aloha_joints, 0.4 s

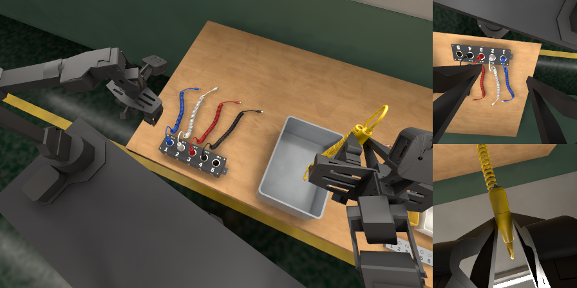R joints 48 -20 87 -34 53 35, 394 -233 498, 87 31 -38, -33 94 1, 19. L joints 48 -5 91 3 95 49, 277 220 281, -5 -2 -100, -3 100 -2, 66. Camera 145 -146 849, 29 25 -92, 58 -81 -4
[0.829, -0.080, 1.580, 0.047, 1.660, 0.859, 1.00, 0.840, -0.341, 1.527, -0.594, 0.919, 0.608, 0.29]

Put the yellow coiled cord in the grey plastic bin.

[0.829, -0.080, 1.580, 0.047, 1.660, 0.859, 1.00, 0.840, -0.341, 1.566, -0.538, 0.968, 0.609, 0.14]
